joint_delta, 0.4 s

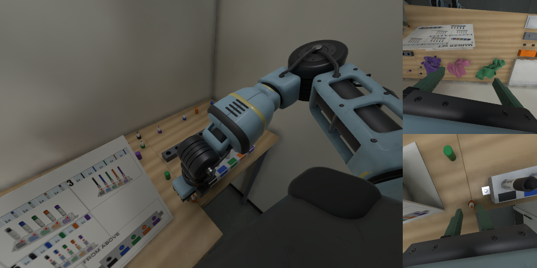R joints 131 35 -121 129 -104 64 86, 392 -136 65, 14 3 -99, 17 -99 0, 34. L joints 4 141 41 73 134 -108 19, 464 374 491, 0 0 -100, 0 100 0, 110. Torso joints 410. Base. Head -31 42. Camera 183 -43 522, 63 -38 -67, -51 -86 0

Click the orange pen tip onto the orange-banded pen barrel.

R451494479479435487514500 B500500500
